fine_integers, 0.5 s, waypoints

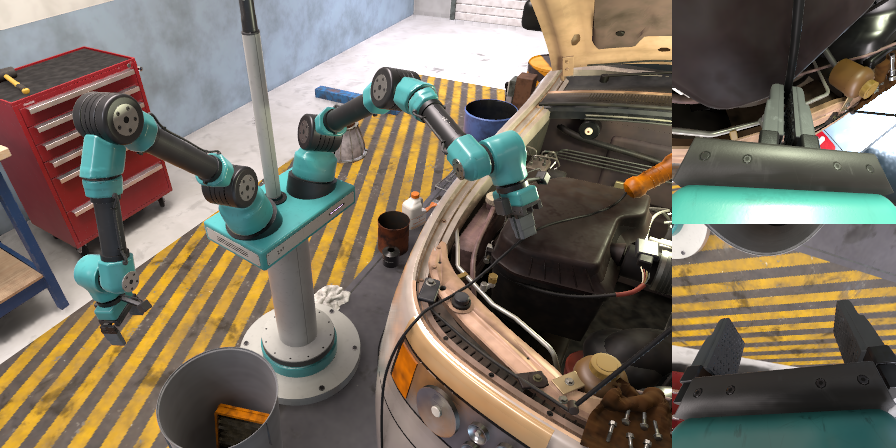R 73 -660 823, 7 5 -100, 51 -86 -1, 94. L 846 -28 1092, 49 -13 -86, 76 -42 49, 6. Camera 1102 -977 1802, -53 61 -60, 78 63 -4
7348,-65967,82336,-29993,-8244,-1265,9369,84600,-2831,109240,23148,14126,5040,601

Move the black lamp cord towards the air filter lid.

7344,-65948,82352,-29923,-8222,-1326,9369,84692,-2539,109239,23144,14151,5071,580
